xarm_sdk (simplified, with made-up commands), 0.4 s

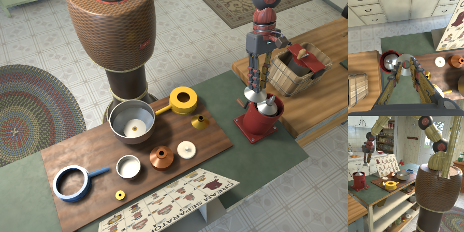R 753 5 300, 36 -19 -91, -44 -90 1, 25. Base. Camera 847 -585 907, -32 42 -85, 76 64 3
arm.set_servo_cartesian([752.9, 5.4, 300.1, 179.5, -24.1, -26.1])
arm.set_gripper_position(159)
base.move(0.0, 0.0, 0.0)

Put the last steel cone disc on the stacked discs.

arm.set_servo_cartesian([803.1, 68.1, 282.7, 179.8, -24.6, -24.7])
arm.set_gripper_position(1)
base.move(0.1, 0.1, 0.0)
